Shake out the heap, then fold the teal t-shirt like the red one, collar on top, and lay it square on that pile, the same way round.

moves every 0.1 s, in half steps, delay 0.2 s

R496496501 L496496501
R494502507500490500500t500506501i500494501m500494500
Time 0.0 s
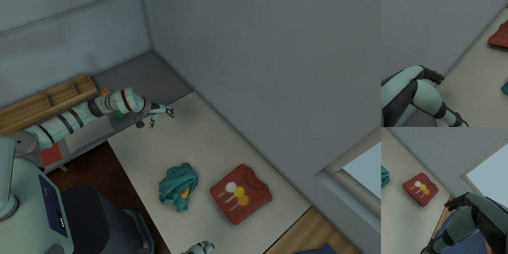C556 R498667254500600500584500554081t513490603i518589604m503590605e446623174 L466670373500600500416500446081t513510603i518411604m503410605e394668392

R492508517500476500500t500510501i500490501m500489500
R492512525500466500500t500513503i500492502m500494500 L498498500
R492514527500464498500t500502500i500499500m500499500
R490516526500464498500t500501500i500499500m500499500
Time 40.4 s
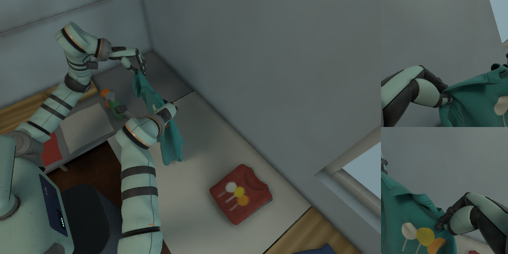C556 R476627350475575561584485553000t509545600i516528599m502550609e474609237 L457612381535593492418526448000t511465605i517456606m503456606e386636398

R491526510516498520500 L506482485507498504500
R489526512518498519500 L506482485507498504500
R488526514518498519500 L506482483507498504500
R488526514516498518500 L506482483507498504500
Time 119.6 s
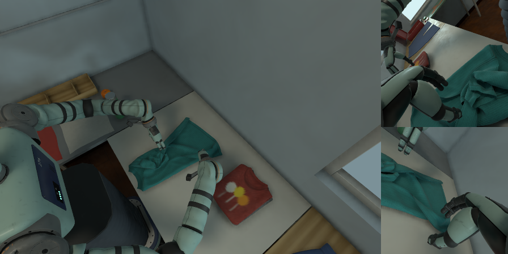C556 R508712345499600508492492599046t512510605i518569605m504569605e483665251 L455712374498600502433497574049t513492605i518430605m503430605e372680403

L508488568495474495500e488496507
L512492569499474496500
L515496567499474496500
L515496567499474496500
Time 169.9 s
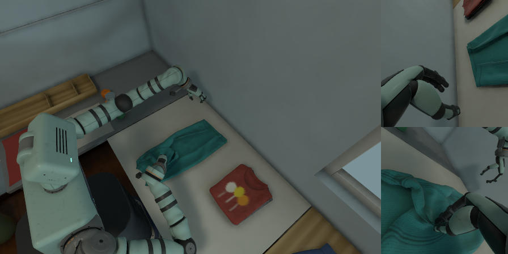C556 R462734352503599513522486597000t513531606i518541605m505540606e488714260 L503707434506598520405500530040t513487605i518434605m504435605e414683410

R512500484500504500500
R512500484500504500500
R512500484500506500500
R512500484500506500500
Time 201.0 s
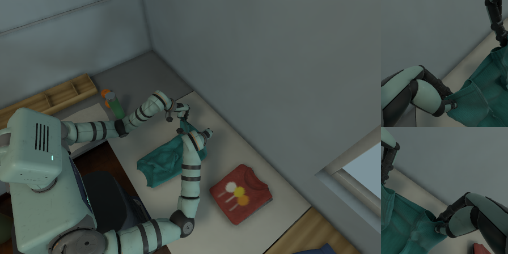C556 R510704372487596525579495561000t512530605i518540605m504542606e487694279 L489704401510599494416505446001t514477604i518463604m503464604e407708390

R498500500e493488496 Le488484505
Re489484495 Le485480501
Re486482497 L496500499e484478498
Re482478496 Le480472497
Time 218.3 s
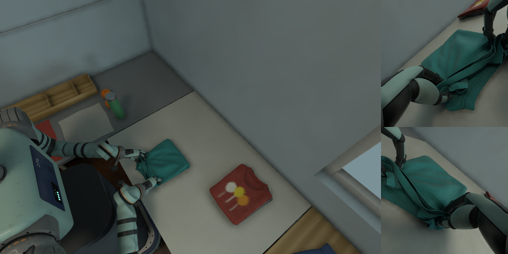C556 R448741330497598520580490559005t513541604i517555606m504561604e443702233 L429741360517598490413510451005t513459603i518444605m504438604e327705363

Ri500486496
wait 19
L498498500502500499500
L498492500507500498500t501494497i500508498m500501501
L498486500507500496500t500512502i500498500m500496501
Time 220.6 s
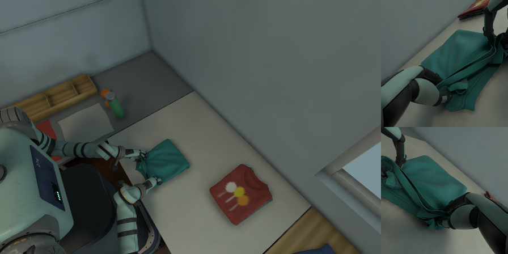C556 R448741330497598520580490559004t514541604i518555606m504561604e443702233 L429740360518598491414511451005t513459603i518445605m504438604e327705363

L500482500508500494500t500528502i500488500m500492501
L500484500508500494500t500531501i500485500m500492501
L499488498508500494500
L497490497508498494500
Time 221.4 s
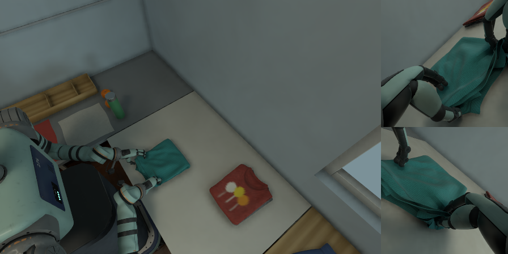C556 R448741330497598520580490559004t514541604i518555606m504561604e443702233 L428736360528596503416526453049t513491604i518430605m504430606e323705360

hold
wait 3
L500500500
hold
hold
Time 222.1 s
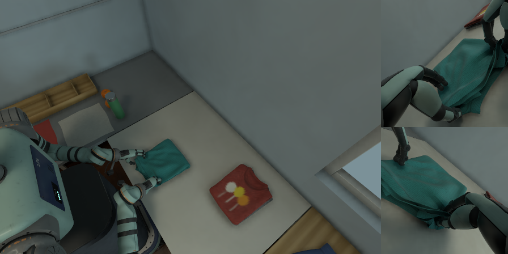C556 R448741330497598520580490559004t514541604i518555606m504561604e443702233 L428736360529596504416528453048t513491604i518430605m504430606e322705359

hold
L500506500
L500514498
L499518498
L499516498
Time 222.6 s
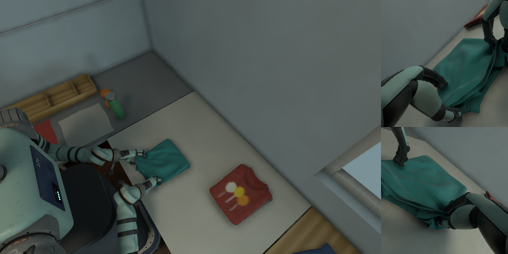C556 R448741330497598520580490559004t514541604i518555606m504561604e443702233 L428737360529596504416527453048t513491604i518430605m504430606e322705359

hold
L500504500
Lt500501500
hold
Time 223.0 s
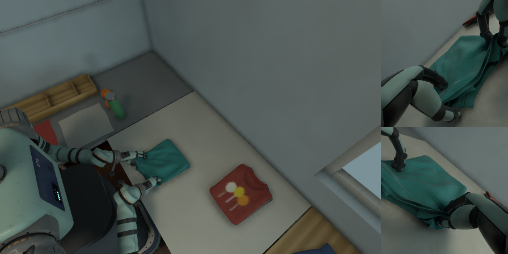C556 R448741330497598520580490559004t514541604i518555606m504561604e443702233 L428740359529596504416527453048t513490604i518430605m504430606e322705359

hold
Lt500502500
Lt500502501
hold
Lt500499501i500503500m500503500
Lt500496500i500505500m500505500
L501506502i500505500m500505500
L503506503t500496500i500505500m500506500
L503508503t500496500i500505500m500506500
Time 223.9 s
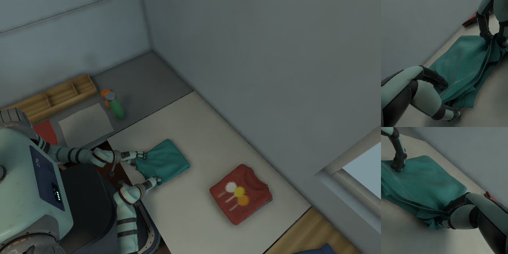C556 R448741330497598520580490559004t514541604i518555606m504561604e443702233 L428739359528596504416527453043t513489605i518433605m504433606e322705359

L505508503t500496500i500505500m500506500
Lt500495500i500505500m500506500
L505510505i500505500m500506500
Lt500495500i500505500m500506499
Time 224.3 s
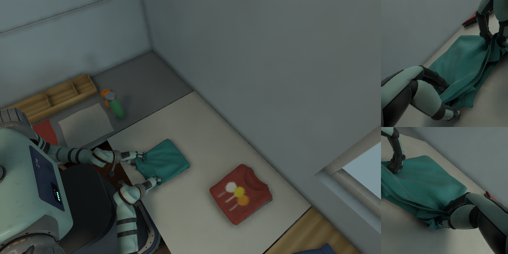C556 R448741330497598520580490559004t514541604i518555606m504561604e443702233 L428740359528596504416527453036t512488605i518439605m504440606e322705359

L505512505t500495500i500505500m500506499
Lt500495500i500505500m500506499
L505514503t500495500i500505500m500505500
Lt500494500i500505500m500505500e501500506
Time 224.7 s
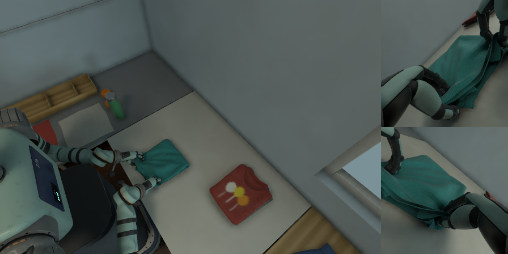C556 R448741330497598520580490559004t514541604i518555606m504561604e443702233 L428740359528596504416526453028t513486604i518445605m504446605e323705359

L505514505i500505500m500505500
Lt500494500i500505500m500506500
Lt500494500i500506500m500506499
Li500506500m500507499
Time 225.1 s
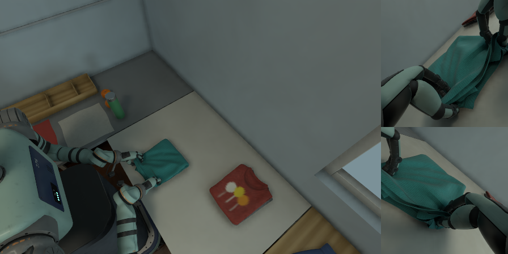C556 R448741330497598520580490559004t514541604i518555606m504561604e443702233 L428740359528596504416526453020t513483604i518450606m504451606e323705360

Lt500494500i500507499m500502499
Lt500494500i500508498
Lt500493500i500507498
Lt500493500
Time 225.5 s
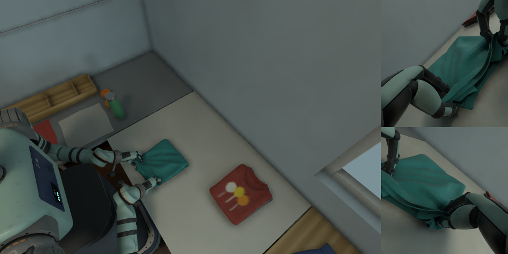C556 R448741330497598520580490559004t514541604i518555606m504561604e443702233 L428740360529596504416527453014t513481604i518456606m504453606e323705360

Lt500495499i499502499m500502499
Lt500489497i499507497m500505498
Lt501483495i498510495m500507497
Lt501480495i498511495m500508497
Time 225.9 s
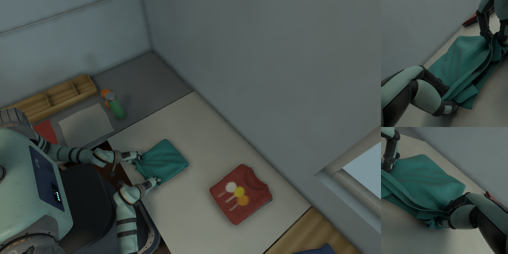C556 R448741330497598520580490559004t514541604i518555606m504561604e443702233 L428740360529596504416527453011t513479605i518459605m504453606e323705360

hold
hold
L501510502
Lt500481494m501506498
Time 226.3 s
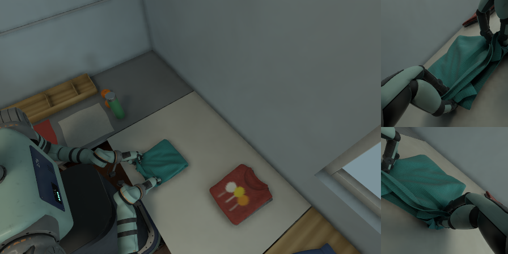C556 R448741330497598520580490559004t514541604i518555606m504560604e443702233 L428740360529596504416528453005t514477604i520463604m503456604e323705360

hold
R500502500 L501506502
R500496500 L501498502497500503500
R502490500 L501490502495500505500
R502486500i499486496 L503486503495502505500t500481494
R500482500t501516493 L503482503495502503500
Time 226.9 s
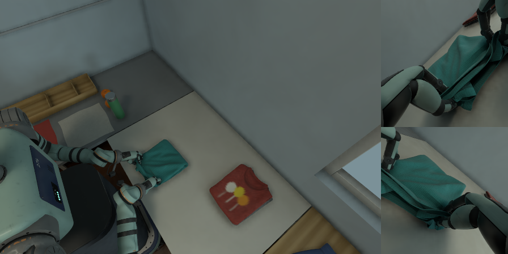C556 R448740330497598519580491559004t514541604i518555606m504560604e443703233 L429740360528596503416526452003t514476604i520463604m504458604e323705360

R500480500 L501480502495500503500t500483495i496506497m499504499
R500480500i499485495m500497500e508496502 L502480500495500503500t500488497i497504498m499502499
R500480500 L504480501495500505500t500489498i497503499m500502500
R500480500 L504480501495502505500
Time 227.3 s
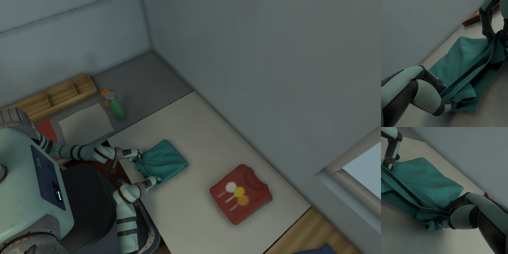C556 R449736330497598519580491559003t514541604i518554606m504559604e443702234 L429736361525597499415521452003t513477605i520463604m504458605e325705361

R500482500t501517493 L502480500497502503500
R500482500 L501480502497500503500i499505498m500503499
R502480500 L503480503495500505500
R500484500 L502484500t500489497
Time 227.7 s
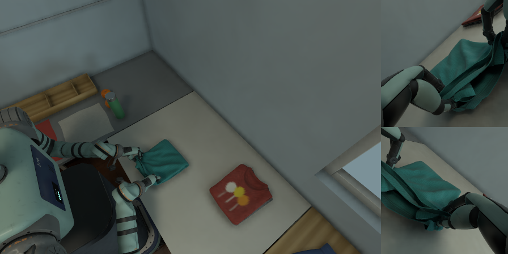C556 R449733330497598519580491559003t514541604i519554606m504559605e443702235 L430733361522598495414517452004t513476605i518461604m504458605e328706362

hold
hold
hold
hold
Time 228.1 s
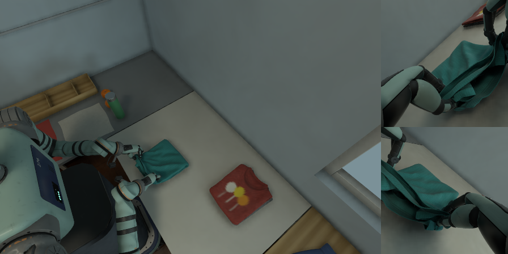C556 R449730330497598519580491559003t514541604i519554606m504559605e443702235 L430730361520598493414514452003t513476605i518461604m504459605e329706362

hold
hold
L498496500
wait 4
R507476504503500497500 L505476503500500498500
R515452508505500495500 L512454509
R517444508505500495500e515496514 L516446510499500496500e526504510
R518446510503500495500e516496518 L516446510e528504513
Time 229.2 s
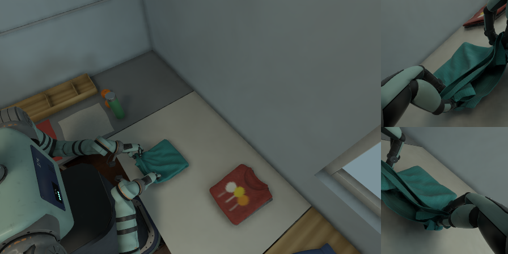C556 R451726331499598521580489559003t514541604i519554606m504559605e444702236 L432726362521598494414515452003t513476605i518461604m504459605e331707362

R520448511503500495500e514496520 L518446512501500496500
R520448513504500493500e516494520 L520448513501500494500
R523452514504500493500 L523450516503500495500
R527454517506500493500 L527452517503500495500
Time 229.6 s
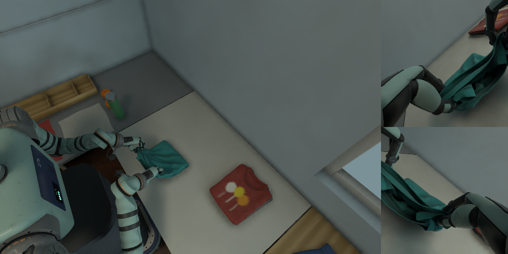C556 R455716334502597523579484559003t514541604i519554606m504559605e446702239 L436716365523597494414517452003t513476605i518461604m504459605e337707364

R529454517506500493500 L529454517503500495500
R529454517505500495500 L529454517503500495500
R527456517503500495500 L529456517503500495500
R526456519504500493500 L528456519503500495500
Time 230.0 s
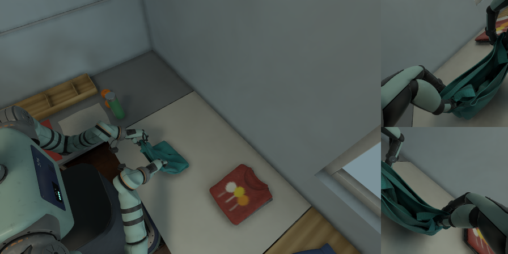C556 R462705338507596527578478558003t514541604i519554606m504559605e451699245 L443704369528596496415522452003t513476605i518461604m504458605e348707367

R530456520506500493500e527482525 L529456517503500495500
R529460517e528482521 L527462517503500495500
R518474510 L516476510
R503488503500500498500
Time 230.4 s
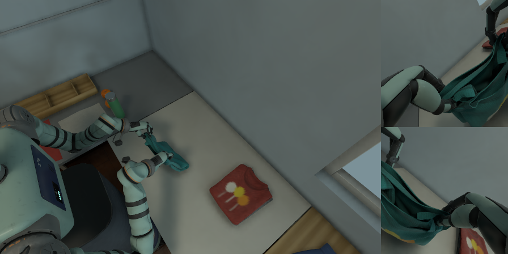C556 R469696343510595530577474558003t514541604i519554606m504559605e456696251 L450696374531595498416526453003t513476605i518461604m504458606e358706370

hold
L497496497
hold
hold
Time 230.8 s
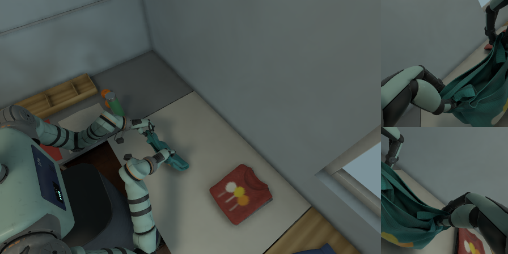C556 R470695343511595530577473558003t514541604i519554606m504559605e457696252 L450695374531595498416527453003t513476605i518461604m504458606e359706370

hold
hold
hold
hold
hold
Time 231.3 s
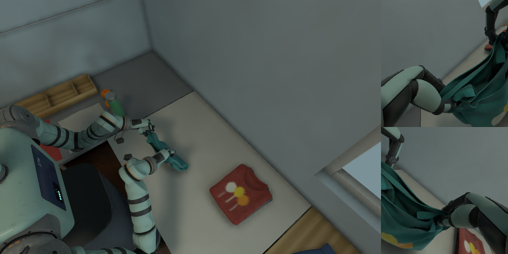C556 R470695343511595530577473558003t514541604i519554606m504559605e457696252 L450695374532595498416527453003t513476605i518461604m504458606e359706370

R511482505502500499500 L509480506500500498500
R522466511503500497500 L519464515501500496500
R525460514503500497500 L524460518503500497500
R525458514503500497500 L523460516503500497500
R522458511503500497500 L520458513503498497500
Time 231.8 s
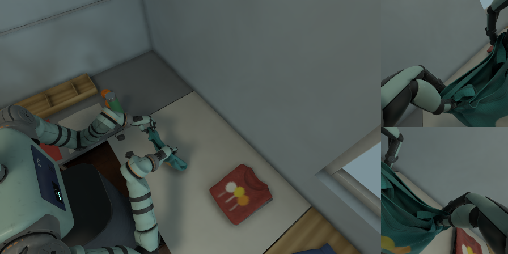C556 R474689345512594531577471557003t514541604i519554606m504559605e459693255 L454689377533594499416529453003t513476605i518461604m504458606e365704372

R520456509503500497500e522478520 L518456512503500497500e535482519
R515452508503500495500e520478519 L514452510503500495500e529478532
R511450507503500495500e516482520 L509450506504500493500e527480525
R509450504503500495500e514482520 L507450506504500493500e529482517
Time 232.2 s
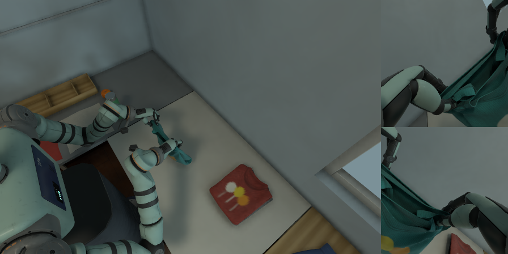C556 R479681348514593533576469557003t514541604i519554606m504559605e463690258 L458681380535594500417531454003t513476605i518461604m504458606e371701374

R507450504503500495500 L505450505501500494500e527478523
R507450504503502495500 L505450503501500494500e528476521
R509450504504502493500 L507450506503500495500e530478513
R509450504506500493500 L507450506503500495500e531478507
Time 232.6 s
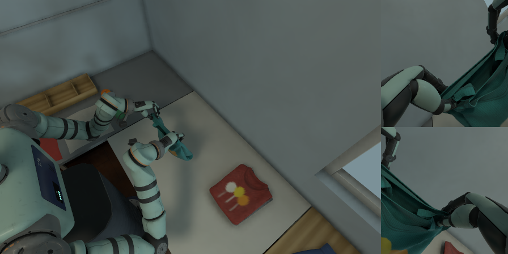C556 R481669349518592535575464555003t513541604i519554606m504559605e466685265 L460669381540592502419537454003t513476605i518461605m504458606e379695380

R507450504505500495500 L505450503503500495500e531478507
R507450504503500495500 L505448503504500493500
R507452504503500495500 L505452503503500495500
R502470500 L501470502503500497500
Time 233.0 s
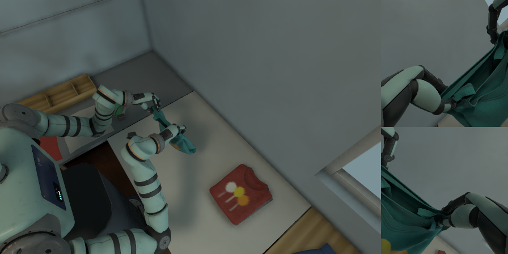C556 R484659351522590538573459554003t513541604i519554606m504559605e469681269 L462659383544590504420541455003t513476605i518461605m504458606e386691382

hold
L499496498
L499496498
R498496500
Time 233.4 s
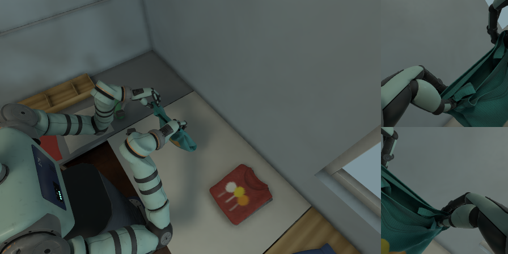C556 R484655351523589539573457554003t512541604i519554606m504560605e470679271 L463655383545589506421543456003t513475605i518461605m504458606e388689382

hold
hold
L497496497
hold
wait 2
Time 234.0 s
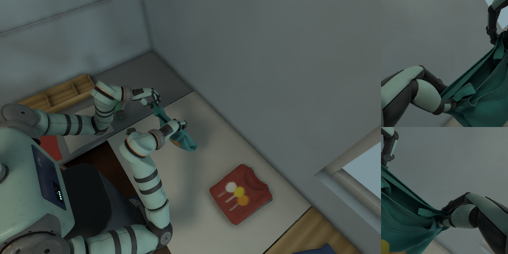C556 R484655351523589539573457554003t512541604i519554606m504560605e470679271 L463655383545589506421543456003t513475605i518461605m504458606e388689382

L498496500
hold
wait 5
B501498500
B501491500
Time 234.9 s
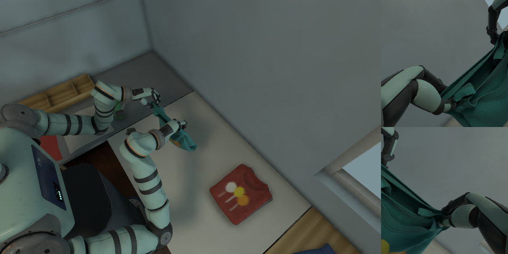C556 R484655351523589539573457554003t512541604i519554606m504560605e470679271 L463655383545589506421543456003t513475605i518461605m504458606e388689382

B501480500
B502468500
B503458500
B503449500
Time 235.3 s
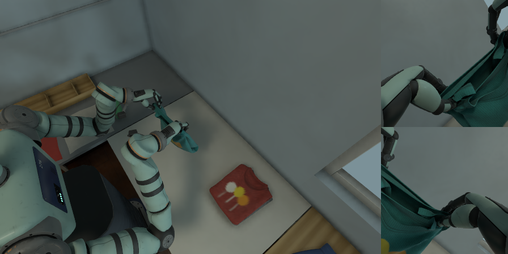C556 R488655346524589539573457554003t512541604i519554606m504560605e475679264 L467655378545589505421543456003t513475605i518461605m504458606e393689375

B504443500
B504439500
B504436500
B504436500
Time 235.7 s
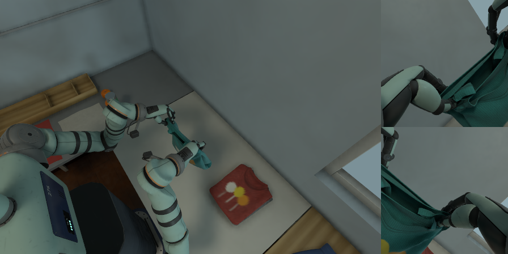C556 R504655325523589539573458554003t512541604i519554606m504560605e489679244 L483655357545589506421543456003t513475605i518461605m504458606e408689356

B504438500
B504442500
B503448499
B503456499
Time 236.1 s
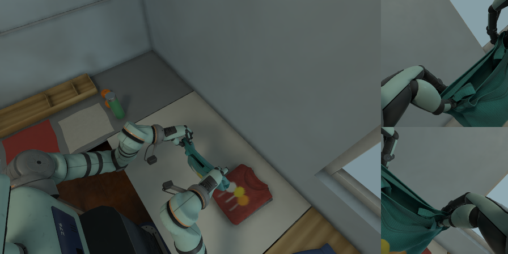C556 R520655302523589539573457554003t512541604i519554606m504560605e505679222 L499655334545589506421543456003t513475605i518461605m504458606e424689333

R493496504 B502466500
B501476500
B501488500
hold
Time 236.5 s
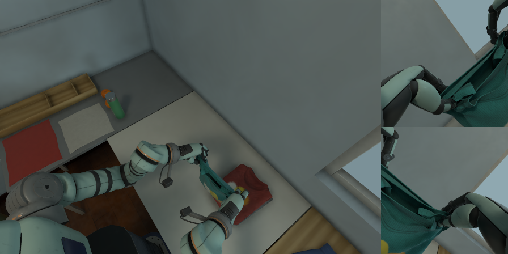C556 R530655289523589539573457554003t512541604i519554606m504560605e515679209 L509655321545589506421543456003t513475605i518461605m504458606e433689321

hold
hold
hold
hold
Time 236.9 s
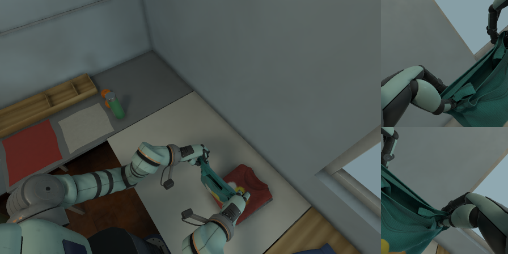C556 R530655290523589539573457554003t512541604i519554606m504560605e515679209 L508655322545589505421543456003t513475605i518461605m504458606e434689320

hold
hold
hold
hold
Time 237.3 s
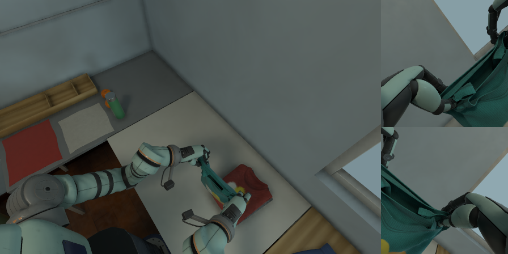C556 R530655289523589539573457554003t512541604i519554606m504560605e515679208 L509655321545589506421543456003t513475605i518461605m504458606e434689320

hold
hold
hold
hold
hold
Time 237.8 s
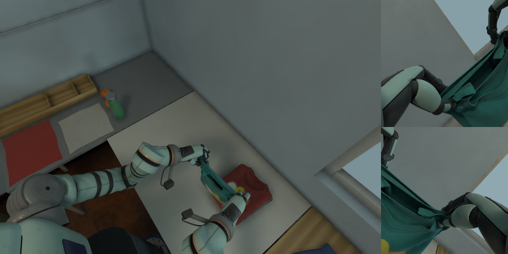C556 R530655289523589539573457554003t512541604i519554606m504560605e515679209 L509655321545589506421543456003t513475605i518461605m504458606e434689320

hold
R498502500e493512504 L498502500e503506497
R498516500e477538519 L499516498e508524483
R500532498e463566532 L500532500e516544475
R500544498500500500500e458578537 L500544500e519556472
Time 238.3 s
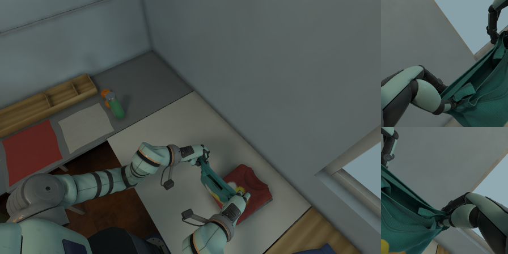C556 R530656289523589539573457554003t512541604i519554606m504560605e513683210 L509656321545589505421543456003t513475605i518461605m504458606e434691318

R500552500e454582536 L500552500500500502500e516562469
R500546500e459572535 L500546500e517556471
R498540500e463562534 L499538498e521552472
R497534497e464558539 L497534497e523548471
